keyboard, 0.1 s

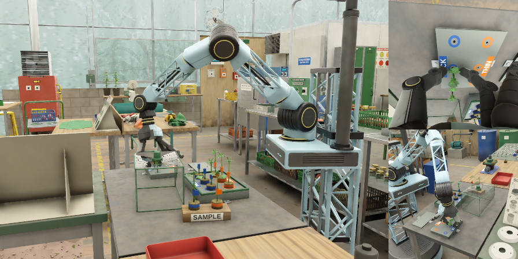R -186 402 1495, 14 98 -16, 95 -9 30, 28, tips 0 -27 176, 30 124 157, 0 24 178, -30 124 157. Base. Camera 451, 0 16 99, 100 1 0

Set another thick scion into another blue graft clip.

> x5 thumb 0 3 0 middle 0 -4 0
